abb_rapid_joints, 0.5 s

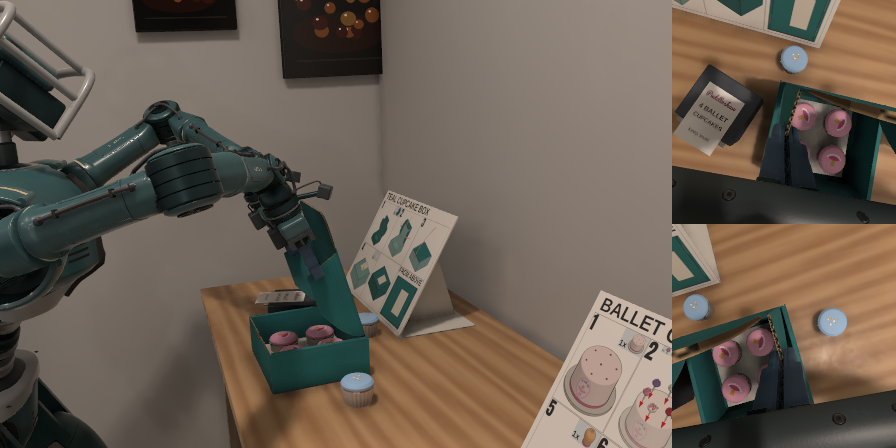R joints 111 27 -106 96 85 -74 71, 545 -94 223, 40 -2 -92, -3 -100 1, 2. L joints 122 24 -120 99 92 -63 75, 535 97 223, 41 2 -91, 5 -100 0, 2. Torso joints 380. Base. Camera 304 -1184 557, 25 95 -21, 96 -26 -5
T_ROB_R: MoveAbsJ [110.6,27.0,-106.3,96.0,84.9,-73.6,71.4], vmax, fine, tool0;
T_ROB_R: g_MoveTo 2.4;
T_ROB_L: MoveAbsJ [121.9,24.2,-120.4,99.3,92.5,-63.0,75.2], vmax, fine, tool0;
T_ROB_L: g_MoveTo 2.3;
Set_torso [379.5];
Set_base [0.0,0.0,0.0];

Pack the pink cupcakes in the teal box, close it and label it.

T_ROB_R: MoveAbsJ [103.2,27.8,-120.5,126.3,30.3,-80.1,118.3], vmax, fine, tool0;
T_ROB_R: g_MoveTo 4.3;
T_ROB_L: MoveAbsJ [112.6,21.2,-130.4,128.1,33.6,-77.0,130.3], vmax, fine, tool0;
T_ROB_L: g_MoveTo 4.3;
Set_torso [380.9];
Set_base [0.1,-0.1,0.0];
